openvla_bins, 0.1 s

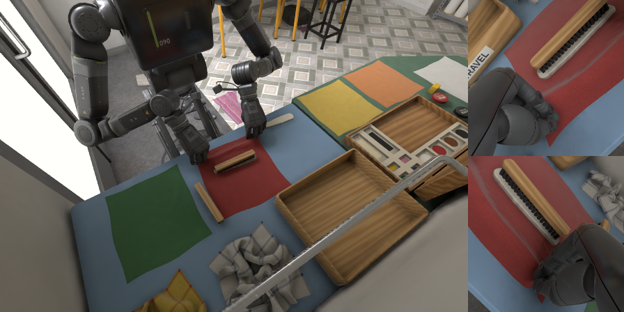R -111 3 790, 4 59 81, 72 54 -43, 0, tips 15 38 125, 20 49 125, 4 47 126, -12 47 122, -28 49 110. L 57 -78 843, 3 59 81, -29 -77 57, 0, tips 14 -43 125, 22 -50 125, 4 -46 125, -12 -47 121, -28 -49 110. Base. Camera 663, -2 -57 -82

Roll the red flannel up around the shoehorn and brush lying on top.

128 127 125 129 128 128 1 128 128 128 128 128 128 128 128 128 128 128 128 128 128 128 129 127 125 129 128 128 0 128 128 128 128 128 128 128 128 128 128 128 128 128 128 128 128 128 128
